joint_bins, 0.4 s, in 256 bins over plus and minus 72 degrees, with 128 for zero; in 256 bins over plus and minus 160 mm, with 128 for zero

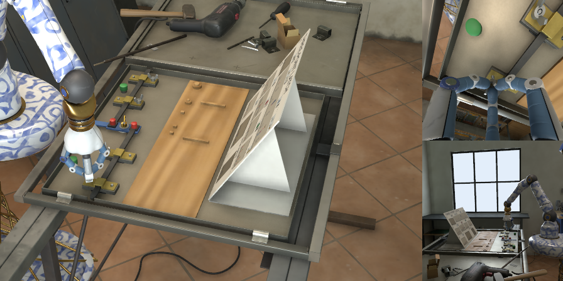R joints 28 21 -1 116 0 43 -29, 411 -196 939, 0 0 -100, 100 0 0, 8, tips 0 -14 133, 10 7 132, -9 5 131. Torso joints 543. Base. Camera 1014 -1362 2024, -20 77 -61, 97 26 1

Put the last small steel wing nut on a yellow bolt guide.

123 131 126 124 122 134 135 0 128 128 128 128 128 128 128 128 128 128 128 128 128
